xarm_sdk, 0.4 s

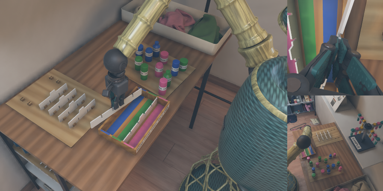R 641 22 915, 1 0 -100, 88 -48 1, 3. Camera 362 663 1726, 17 -65 -74, -96 -29 3
arm.set_servo_cartesian([640.9, 22.1, 915.0, 179.5, -0.5, 61.2])
arm.set_gripper_position(25)

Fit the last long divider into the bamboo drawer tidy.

arm.set_servo_cartesian([594.1, 1.5, 913.5, 180.0, 0.7, 74.8])
arm.set_gripper_position(0)
